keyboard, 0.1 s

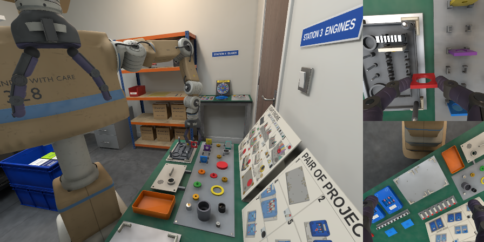R -228 59 319, 0 100 0, 75 0 66, 126, tips 0 -74 146, 0 74 147. L 41 438 832, 1 100 0, 96 0 -29, 31, tips 0 24 145, 0 -23 146. Base. Camera 1287, -2 34 94, 100 7 0

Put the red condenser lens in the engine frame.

L> a9 f2 w11 x15
